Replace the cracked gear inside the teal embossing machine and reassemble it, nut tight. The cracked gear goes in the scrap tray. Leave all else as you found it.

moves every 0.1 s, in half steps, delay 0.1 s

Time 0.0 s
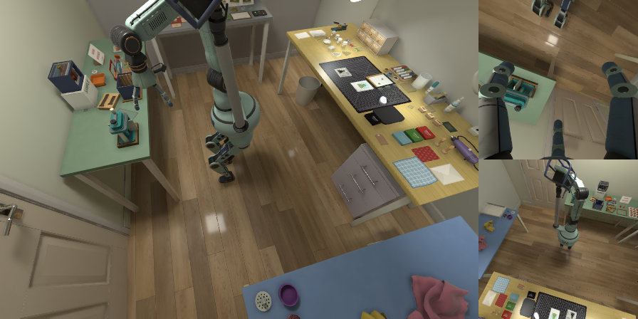C559 R409651421501600500514500401142t500418647i571541647m429541647e469575483

hold
B501499500
B502496500
B504493500
B507489500
B510486500
B512483500
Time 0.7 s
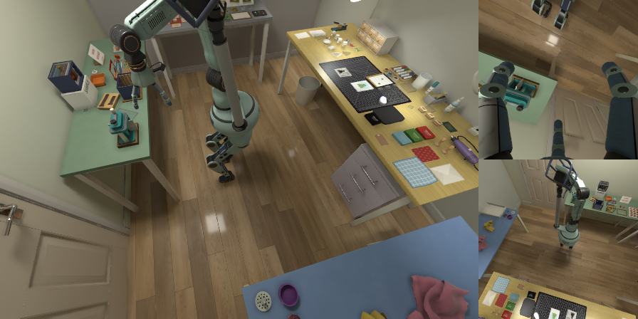C559 R407651425501600500514500401142t500418647i571541647m429541647e466575488

B514479500
B515476500
B517474500
B519471501
B521469501
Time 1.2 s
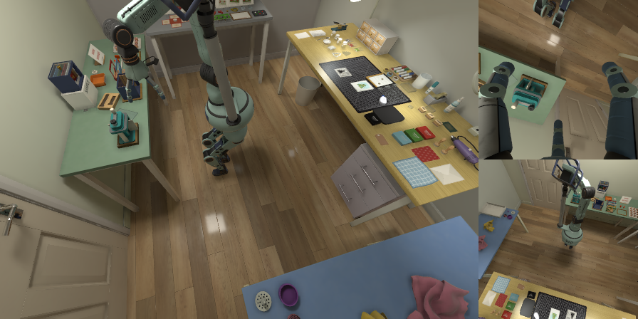C559 R397651436501600500514500401142t500418647i571541647m429541647e455575500

B522467500
B523465500
B523464500
B524463500
B524462500
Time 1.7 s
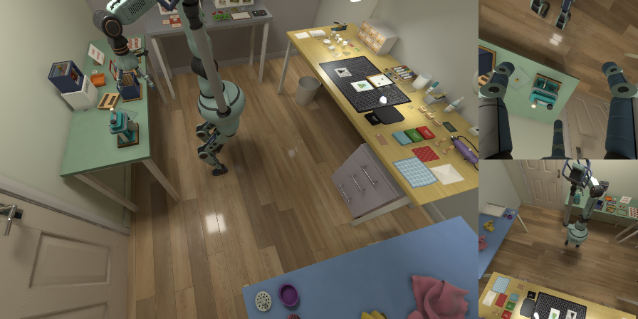C559 R382651453501600500514500401142t500418647i571541647m429541647e440575517

B525462501
B525462501
B525462500
B525462500
B524464500
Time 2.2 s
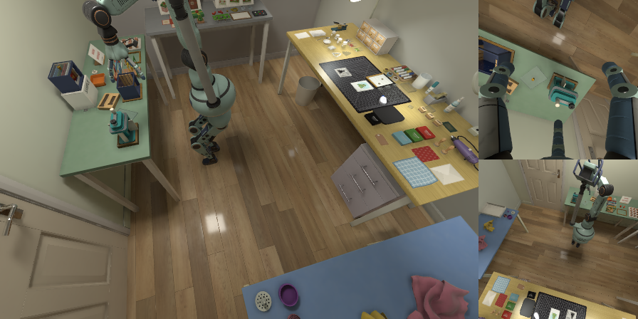C559 R365651472501600500514500401142t500418647i571541647m429541647e423575536

B523465500
B522466500
B521468500
B519470501
B518473501
